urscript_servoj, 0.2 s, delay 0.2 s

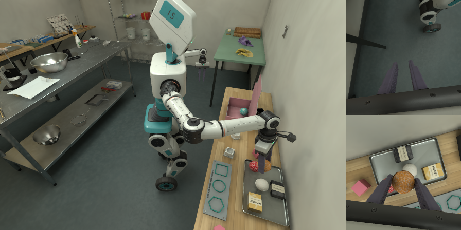R joints 111 75 -107 85 -97 85 -126, 488 -554 139, 17 -18 -97, -70 -71 0, 61. L joints -14 71 20 103 85 -98 -82, 341 472 30, 0 -21 -98, -100 -1 1, 30. Torso joints 335. Base. Camera 70 -1004 852, -1 76 -65, 100 -1 -3
servoj([1.9374, 1.3088, -1.8724, 1.4776, -1.6869, 1.4884, -2.2020]) # right
rq_move(134) # right
servoj([-0.2485, 1.2319, 0.3555, 1.7945, 1.4794, -1.7085, -1.4354]) # left
rq_move(196) # left
set_torso([0.335])
set_base([0.000, 0.000, 0.0000])

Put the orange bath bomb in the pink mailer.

servoj([1.9626, 1.2086, -1.8979, 1.7475, -1.6612, 1.5039, -1.9131]) # right
rq_move(145) # right
servoj([-0.2495, 1.2311, 0.3569, 1.7943, 1.4793, -1.7084, -1.4363]) # left
set_base([0.000, 0.000, -0.0004])
